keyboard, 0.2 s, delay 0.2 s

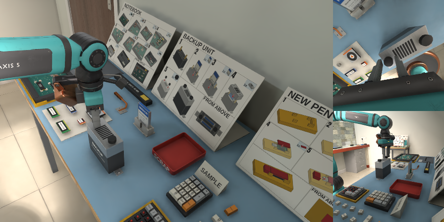R -180 519 583, 0 100 0, 32 0 -95, 34. Camera 651, 5 63 78, 100 -8 0

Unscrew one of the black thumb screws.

> e24
